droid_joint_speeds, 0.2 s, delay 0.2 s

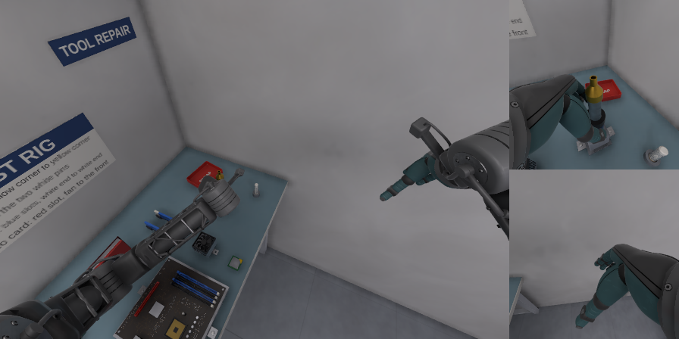R joints 83 22 -63 86 -126 91 -104, 639 -38 1163, -1 29 -96, 96 -26 -9, 96, tips 15 -12 123, 21 106 124, 4 106 125, -13 107 122. L joints 7 31 -10 116 -13 -103 114, 516 408 921, 50 5 -86, 11 -99 0, 32, tips 15 -14 124, 15 -79 125, 6 -43 72, -10 -41 63. Torso joints 364. Base. Camera 224 46 1526, 54 40 -75, 60 -80 0

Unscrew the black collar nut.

[0.00, 0.00, 0.00, 0.00, 0.00, 0.00, -0.01, 0.00, 0.000, 0.000, 0.000, 0.000, 0.000, 0.000, 0.000, 0.000, 0.000, 0.000, 0.000, 0.000, -0.70, 0.83, 0.63, -0.16, 1.76, 1.72, -1.54, 0.67, 0.000, 0.000, 0.000, 0.000, 0.000, 0.000, 0.000, 0.000, 0.000, 0.000, 0.000, 0.000, -0.001, 0.000, 0.000, 0.00]
